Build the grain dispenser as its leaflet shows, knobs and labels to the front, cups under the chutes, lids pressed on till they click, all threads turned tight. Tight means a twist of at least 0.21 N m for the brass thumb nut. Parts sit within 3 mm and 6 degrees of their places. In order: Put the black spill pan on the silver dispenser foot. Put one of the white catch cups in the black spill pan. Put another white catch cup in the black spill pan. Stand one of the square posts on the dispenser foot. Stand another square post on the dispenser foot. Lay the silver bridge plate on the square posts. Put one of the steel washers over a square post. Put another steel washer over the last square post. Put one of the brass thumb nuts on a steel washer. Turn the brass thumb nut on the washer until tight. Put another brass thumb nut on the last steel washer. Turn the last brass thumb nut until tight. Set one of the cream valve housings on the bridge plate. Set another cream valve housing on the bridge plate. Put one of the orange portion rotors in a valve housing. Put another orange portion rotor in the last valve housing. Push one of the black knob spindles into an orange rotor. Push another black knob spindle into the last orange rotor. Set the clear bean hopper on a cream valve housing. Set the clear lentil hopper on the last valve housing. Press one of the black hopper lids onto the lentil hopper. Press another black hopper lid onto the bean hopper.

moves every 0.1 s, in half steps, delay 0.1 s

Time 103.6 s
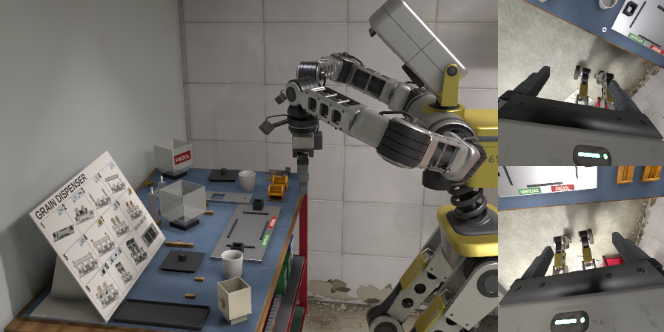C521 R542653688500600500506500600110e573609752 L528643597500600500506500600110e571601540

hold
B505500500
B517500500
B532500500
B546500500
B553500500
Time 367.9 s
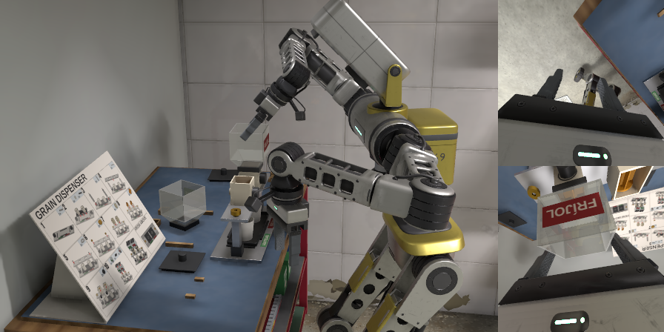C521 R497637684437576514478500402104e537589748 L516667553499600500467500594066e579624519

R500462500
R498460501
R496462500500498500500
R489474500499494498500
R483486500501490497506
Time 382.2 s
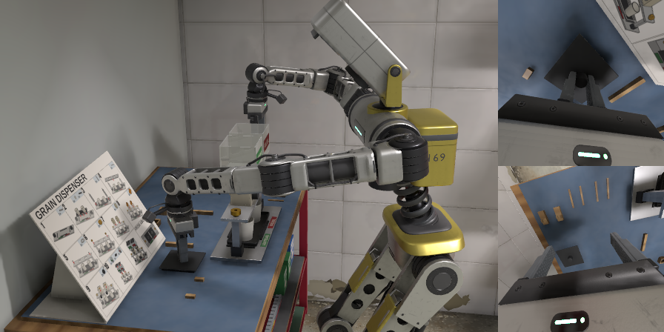C521 R507667755500600500479500402104e574626778 L452704627500600500470500595020e514635592

L508414505
L511396506
L514388509
L515384511
L515384511
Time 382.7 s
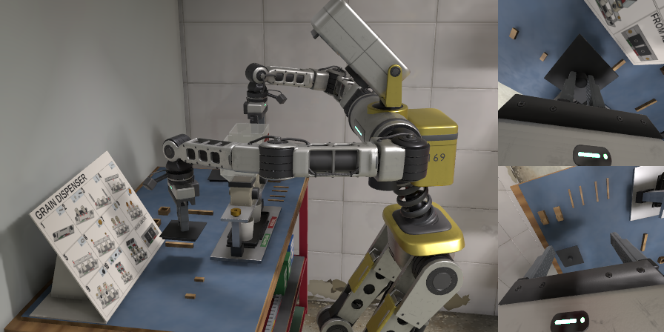C521 R507667755500600500479500402104e574626778 L455678629500600500470500595020e514620588

L518384512
L518384512
L518386512
L520390514
L523398515
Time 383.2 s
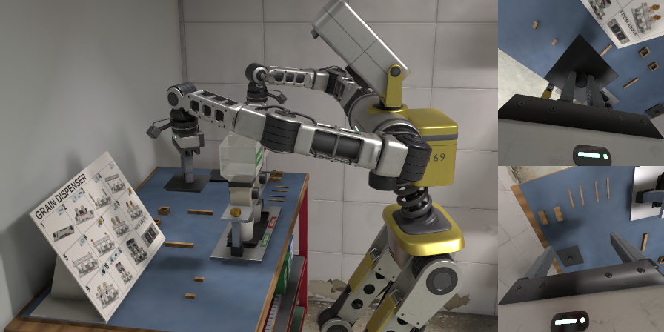C521 R507667755500600500479500402104e574626778 L459649632500600500470500595020e516608590

L524408517
L534422526
L545434534
L558454540e517464494
L567472547e518466486
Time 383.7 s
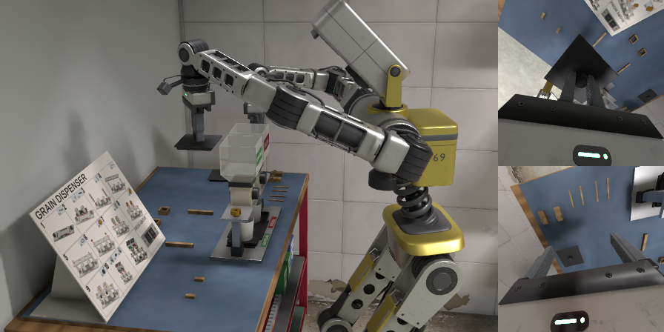C521 R507667755500600500479500402104e574626778 L468626638500600500470500595020e521596596

R500500500 L567492547e518472485
L565506546502498499500e512480487
L555510537
L544510530
L536514527
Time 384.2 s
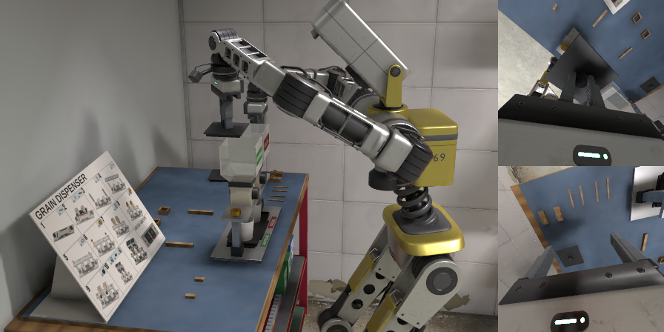C521 R507667755500600500479500402104e574626778 L487624650500600500469500595020e524589592

L534520526
L524526518
L514528509
L505518502
hold
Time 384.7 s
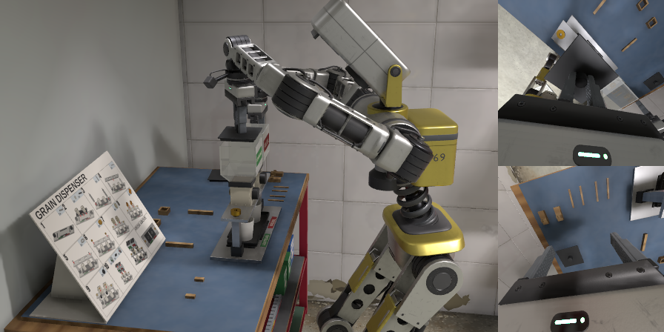C521 R507667755500600500479500402104e574626778 L493630655500600500469500595020e524590591

hold
L500500500
L498504501
L497510499
L498512501
L500510500
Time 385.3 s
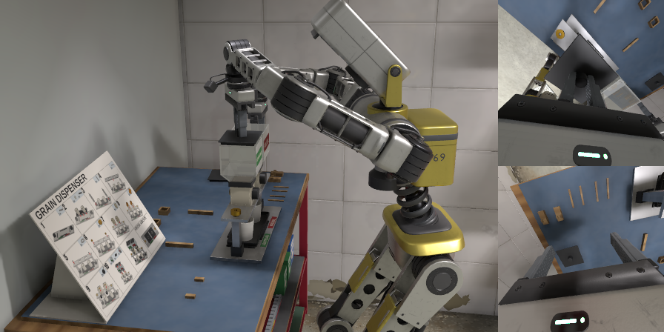C521 R507667755500600500479500402104e574626778 L493631655500600500469500595020e523591591

L500510500
L499510498
hold
L500502500
hold
hold
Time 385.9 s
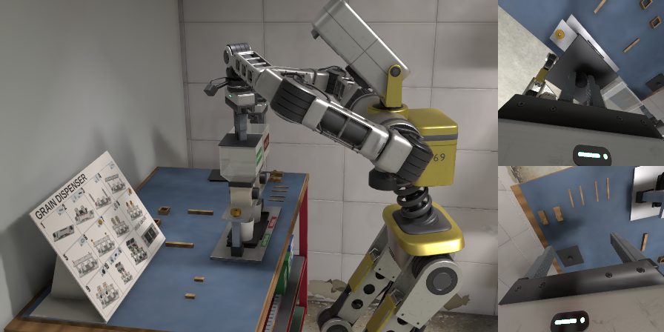C521 R507667755500600500479500402104e574626778 L493633655500600500469500595020e523592591

L500508500
L500514500
L500518500
L498522501
L498524501
L498524501
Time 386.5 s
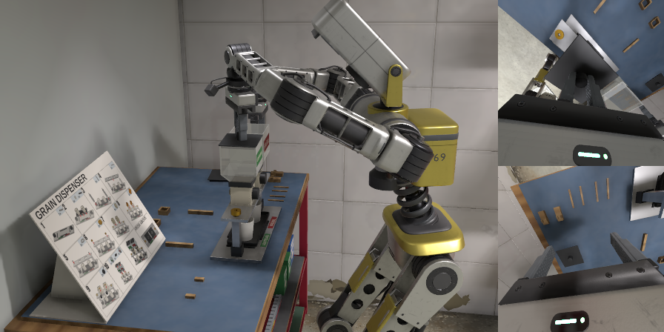C521 R507667755500600500479500402104e574626778 L493634655500600501469499595020e523592590

L498524501
L498522501
L498512501
L498502501
L500500500
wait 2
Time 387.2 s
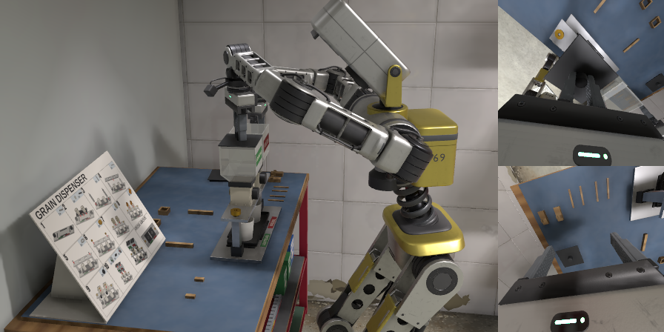C521 R507667755500600500479500402104e574626778 L493634655500600500469500595020e523592590

hold
R490508508500500500495 L500500500500500500514
R479520519500498500460
R464534533500496500460
R446546544500496500471 L500498500
